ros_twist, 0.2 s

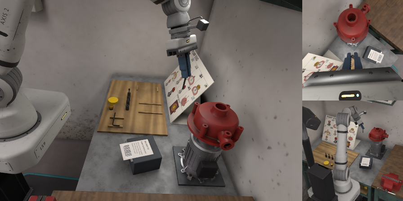R 619 147 359, 32 -26 -91, -63 -77 0, 9. Base. Camera 507 -429 637, 1 82 -58, 99 7 11

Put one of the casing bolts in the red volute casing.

twist: {linear: {x: 0.159, y: -0.137, z: 0.018}, angular: {x: 0.00, y: 0.00, z: 0.00}}
gripper: {position: 0.000}
cmd_vel: {linear: {x: 0.000, y: 0.000}, angular: {z: 0.00}}
